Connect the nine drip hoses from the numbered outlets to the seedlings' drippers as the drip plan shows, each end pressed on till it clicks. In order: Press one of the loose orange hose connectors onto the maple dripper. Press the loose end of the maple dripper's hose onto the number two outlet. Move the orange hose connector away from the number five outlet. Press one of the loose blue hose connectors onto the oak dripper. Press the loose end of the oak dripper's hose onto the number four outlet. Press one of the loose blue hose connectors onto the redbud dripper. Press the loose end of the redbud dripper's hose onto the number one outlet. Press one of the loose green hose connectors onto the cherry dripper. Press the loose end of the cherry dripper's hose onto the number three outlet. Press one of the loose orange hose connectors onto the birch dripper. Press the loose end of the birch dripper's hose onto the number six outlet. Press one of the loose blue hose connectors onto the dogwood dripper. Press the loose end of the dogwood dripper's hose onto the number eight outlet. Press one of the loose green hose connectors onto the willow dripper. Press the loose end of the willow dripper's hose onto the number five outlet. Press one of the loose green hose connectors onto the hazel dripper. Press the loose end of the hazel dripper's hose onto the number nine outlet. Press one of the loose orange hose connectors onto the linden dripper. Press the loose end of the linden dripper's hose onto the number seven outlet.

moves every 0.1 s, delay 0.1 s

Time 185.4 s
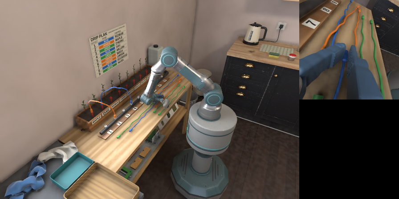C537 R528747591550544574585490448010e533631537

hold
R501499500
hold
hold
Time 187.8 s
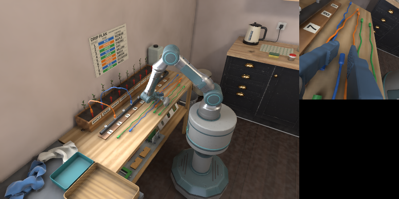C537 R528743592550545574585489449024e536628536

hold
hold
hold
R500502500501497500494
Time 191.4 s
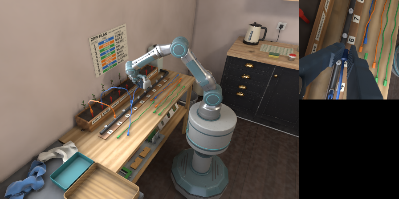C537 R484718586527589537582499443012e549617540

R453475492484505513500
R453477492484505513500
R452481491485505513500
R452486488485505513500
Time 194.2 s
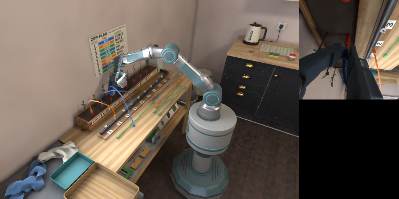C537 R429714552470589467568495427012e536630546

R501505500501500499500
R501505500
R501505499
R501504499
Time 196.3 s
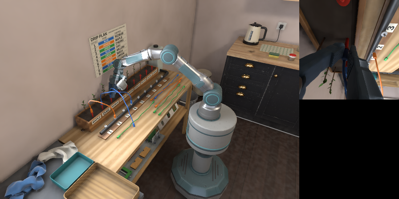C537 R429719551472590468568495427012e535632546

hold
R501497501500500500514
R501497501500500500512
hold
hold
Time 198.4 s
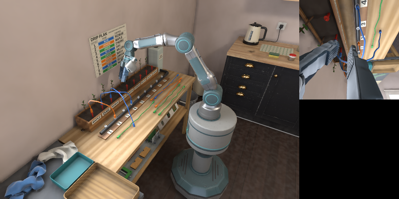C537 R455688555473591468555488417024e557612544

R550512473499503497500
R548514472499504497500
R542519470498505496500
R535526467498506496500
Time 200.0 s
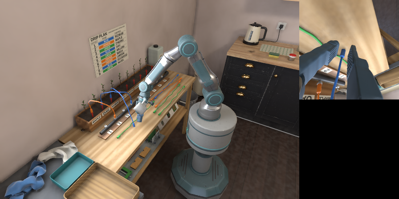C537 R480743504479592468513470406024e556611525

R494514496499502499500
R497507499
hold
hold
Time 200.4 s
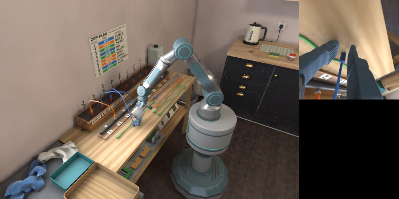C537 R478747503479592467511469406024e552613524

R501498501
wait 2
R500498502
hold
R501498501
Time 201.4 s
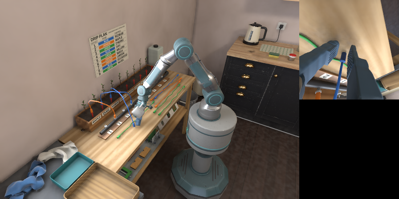C537 R478747504479592467511469406024e551614524

R489503497501493500500
R488502497501496500500
R490502497500498501504
R492501498
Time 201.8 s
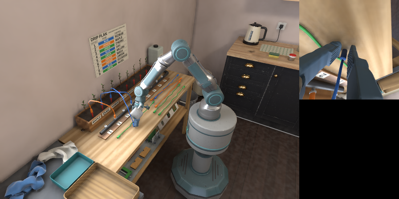C537 R474748502481592467518470406018e548616524

hold
R499498500500500500500
hold
R501499500500500500482
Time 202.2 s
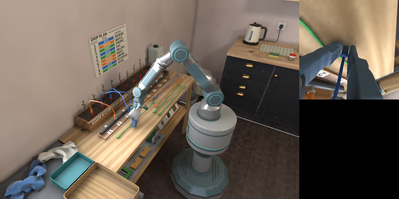C537 R471749502481592466519470407018e546617524

hold
hold
hold
hold
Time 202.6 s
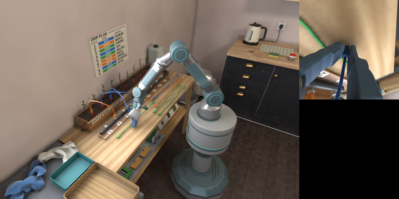C537 R472749502481592466519470407012e546617524

hold
R500490501
R497480500501501500500
R487469499502505501500
R475465498504509503500
R465464495506512504500
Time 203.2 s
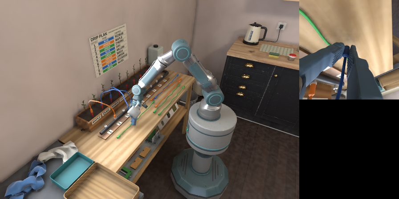C537 R468740502479593469515472405012e551614523

R461468492508514504500
R463478484509516504500
R466489475508517505500
R471500466508517506500
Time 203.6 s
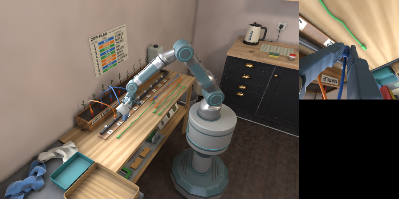C537 R453730497470594485496483402012e549615515

R474507462508516506500
R471507468508516506500
R465500480508515505500
R463489502505511504500
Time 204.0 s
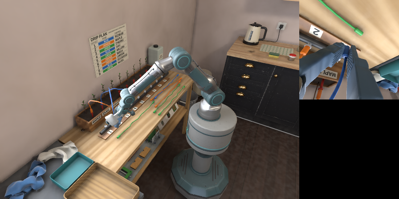C537 R440732483462592503475493403012e542624503

R464482519503506503500
R470485527501503502500
R476495523501502501500
R485507515
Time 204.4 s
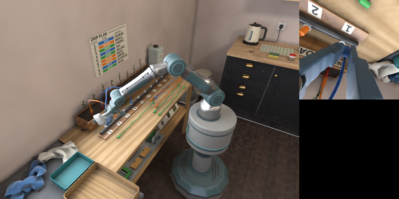C537 R427727489460591510467496406012e537629504

R493512508
R499509503
R501502501500500501500
hold
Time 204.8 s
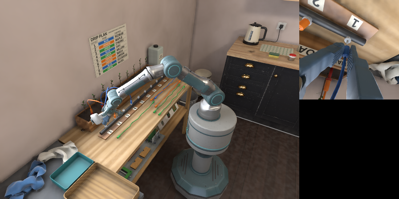C537 R423731492460591512466497406012e533633505

hold
R501499501
R501501501
R501503502499500501500
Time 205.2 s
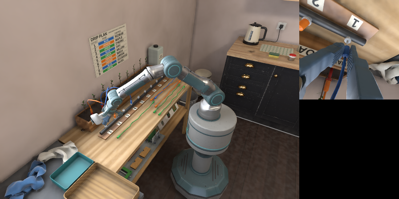C537 R423731493460591512466497406012e533633505

R501504502
R501504502
R501504501
R501504500
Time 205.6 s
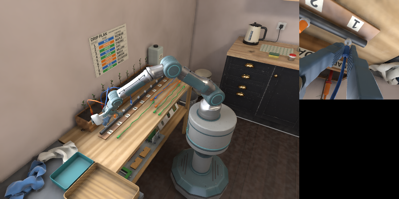C537 R423733493459591511466496406012e533633506

R501504500
R502504500
R502504501
R501505501
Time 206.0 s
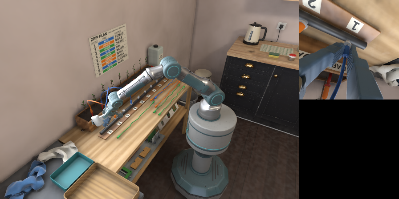C537 R423736493459590511466496406012e532634505

R501506501
R502507501
R502508501
R502510501
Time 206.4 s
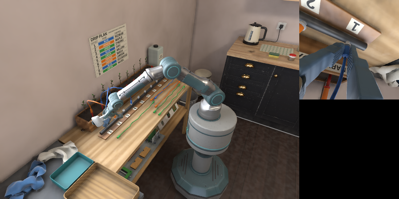C537 R423737493458590511466496406012e532634505

R502509501
R502511501
R501499501500500500500
hold
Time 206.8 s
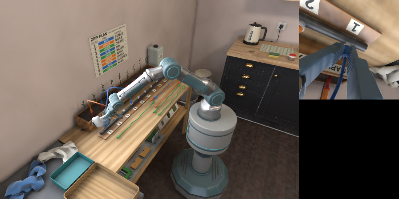C537 R423737493458590511466496406012e532635505

hold
hold
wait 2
R502498501500500499500
R502496501
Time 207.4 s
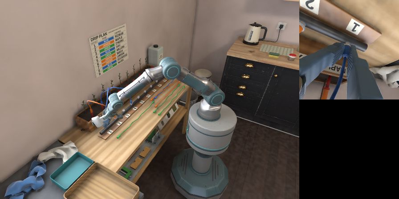C537 R423737493458590511466496406012e532635505

hold
hold
R502496501500501501514
R502496501500501501512
R502496501500500500500
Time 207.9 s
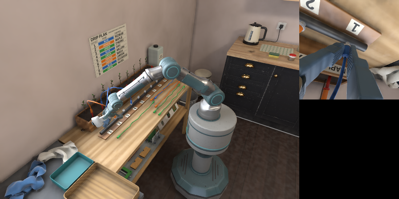C537 R423737493459591511466496406013e532634505

hold
R505496500
R513493496
R524490493500499499500
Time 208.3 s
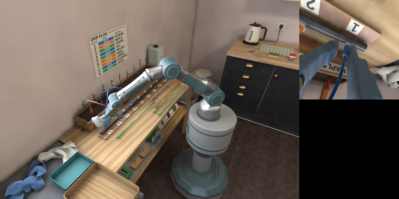C537 R424736492459591511466496406025e533633505

R533489492502497496500
R538490495503494491500
R542491498504490487500
R543492503505488485500
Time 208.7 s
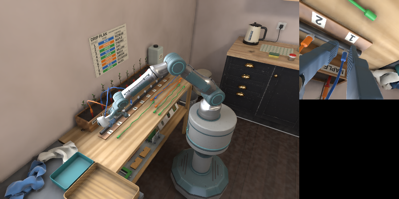C537 R437733490466593512472501404025e540625504

R543493508505488484500
R540495515505488483500
R537496523505489483500
R534497529505489483500
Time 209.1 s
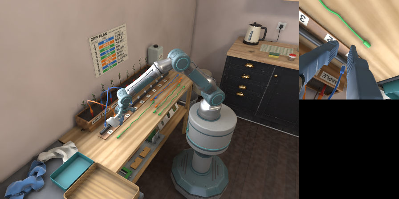C537 R453731494484598514490513401025e544621507

R531498534505488484500
R528499537506488484500
R527499538506488484500
R526499538506488483500
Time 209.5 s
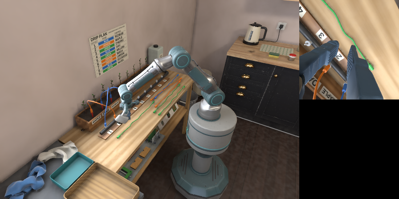C537 R465731507502598521510520403025e545620511

R526499538505488483500
R526499537506489484500
R526498537506489484500
R525498537506488484500
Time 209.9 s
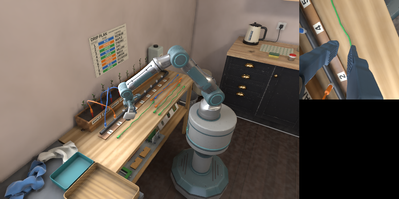C537 R474731520518594528529522407025e543620514

R525498537506488484500
R525498536506488484500
R525498536506488484500
R524498537506488484500
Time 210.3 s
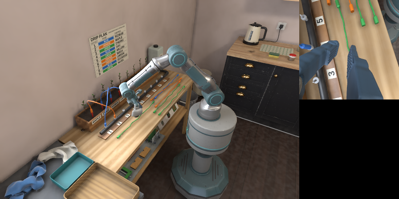C537 R484730535532586540549521415025e542621517

R524498537506489484500
R524498537506489484500
R525498537506488484500
R525498538506488484500
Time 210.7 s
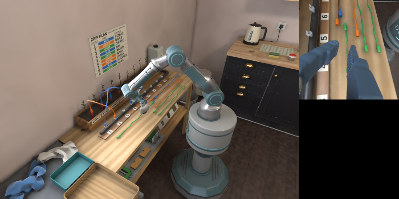C537 R494730549542574552566514426025e540623520

R525498539506488484500
R524500538506488484500
R524504537506488485500
R521511532505489486500
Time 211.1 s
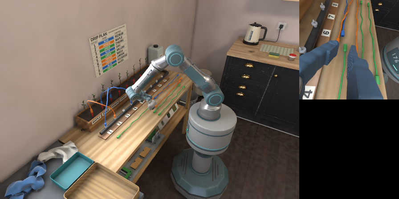C537 R505730566548558566581502441025e539624524

R516519524504490488500
R510523515504493490500
R506523507503495493500
R504517503502497496500
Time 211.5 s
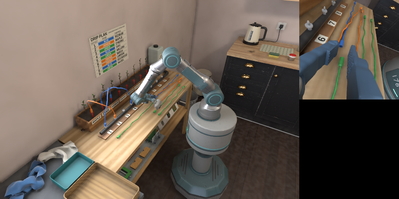C537 R510738575548546575586491451025e532631525

R503508501
hold
hold
R500504500499500501494
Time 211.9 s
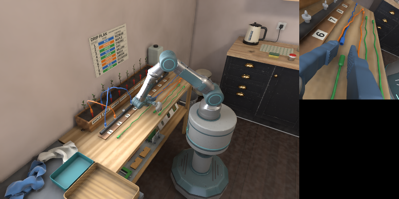C537 R511742576547544576587490452025e531633525

R500509499499501500500
R501512499
R502512499
R502509499
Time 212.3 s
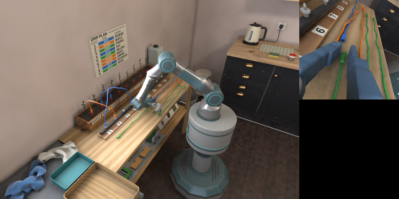C537 R511746575548545576587489451019e529635525

R501507499
R501503500
hold
R501501500500500500482
hold
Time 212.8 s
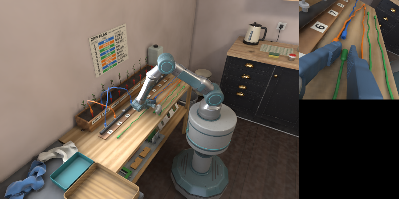C537 R511748575548545576587490451018e528637525

R501501500499500500500
hold
hold
hold
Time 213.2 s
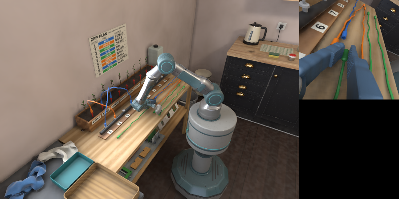C537 R511748575548544576587489451012e528637525

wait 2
R502491500
R504480501498501502500
R511465502495502505500
R519456503491503508500
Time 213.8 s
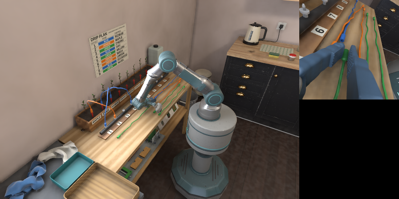C537 R511743575547547575587490451012e530634525

R524451503487504510500
R527451504486505511500
R527451504485505512500
R526450504485505512500
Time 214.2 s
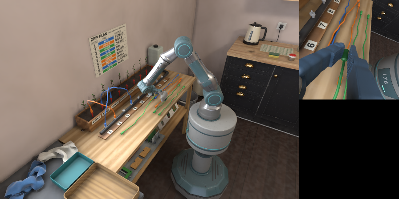C537 R522721577541568560585494448012e560608530

R526450503485505512500
R525451503486505512500
R521454503486505512500
R515457503485505512500
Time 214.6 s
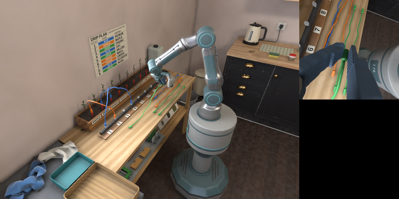C537 R532702578531586541582498443012e591597530

R505465504485505512500
R496473504485505512500
R485483505485505512500
R476490505485505513500
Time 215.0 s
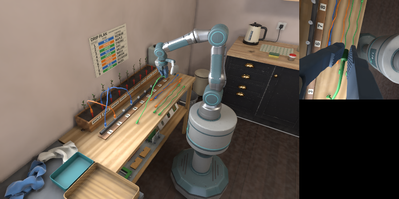C537 R531690580517597520579499438012e601595529

R465499505485505513500
R457505505485505513500
R451511505485505514500
R448514505485504514500
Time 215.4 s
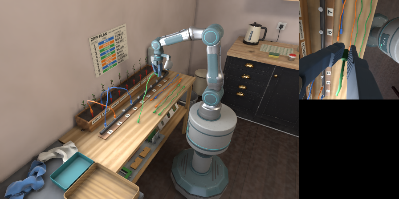C537 R514692582500600498574498433012e591597536

R445515504485504514500
R443515504485505514500
R443514501486505513500
R443513498488504511500
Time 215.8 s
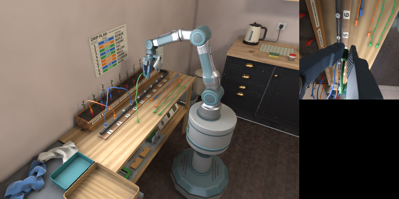C537 R494697584484597480571497430012e580602545

R442511494490503510500
R442510490492503508500
R444508486494502506500
R444507482496501504500
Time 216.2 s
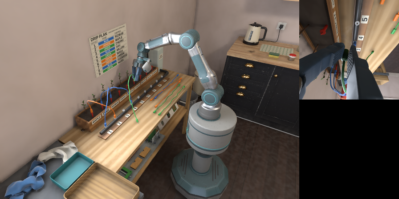C537 R468702581472590467569495427012e562612555

R446507480498501503500
R449508480499501502500
R460512483499501502500
R471517487
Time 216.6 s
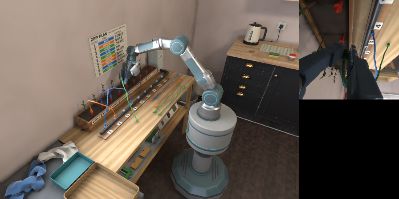C537 R449705575470589465568495427012e551620555

R484520491
R493519494
R499512497
hold
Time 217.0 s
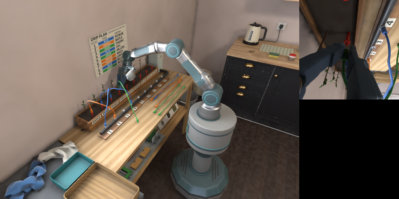C537 R442713573468588465568495427012e545625556

hold
R501499499
hold
R500499498
